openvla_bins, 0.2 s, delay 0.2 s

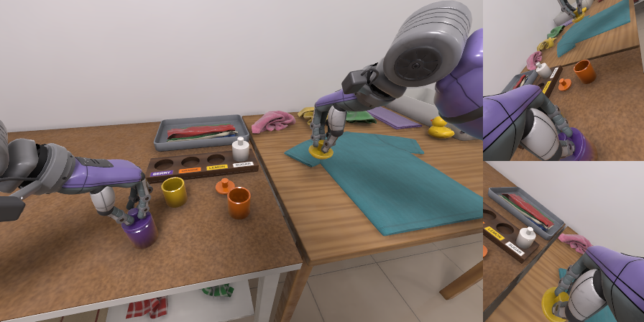R 175 -38 425, 0 80 60, -24 -59 78, 8, tips 15 33 125, 22 56 125, 4 56 125, -12 51 122. L -196 97 360, 2 80 60, -63 47 -62, 7, tips 16 -34 124, 21 -54 125, 4 -57 126, -13 -50 122. Base. Head -11 35. Camera 368, 0 -81 -58

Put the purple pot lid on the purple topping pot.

128 128 128 128 128 128 0 128 128 128 128 128 128 128 128 128 128 128 128 128 127 127 128 128 128 0 128 134 130 129 126 128 128 124 129 128 128 128 128 128 128 128 128
